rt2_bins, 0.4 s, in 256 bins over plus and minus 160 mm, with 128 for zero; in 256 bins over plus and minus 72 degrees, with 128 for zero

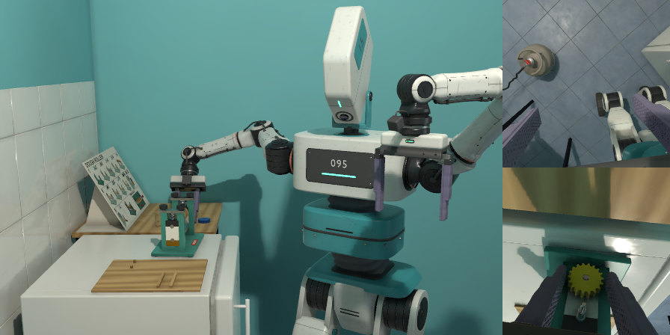R 40 -648 62, 50 28 -82, -49 87 0, 55. L 353 263 298, 0 0 -100, 0 -100 0, 128. Base. Camera 1494 613 607, -82 -55 -18, -55 83 -1

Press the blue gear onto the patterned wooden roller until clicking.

0 102 116 128 125 139 123 127 128 128 128 128 128 128 0 128 128 128
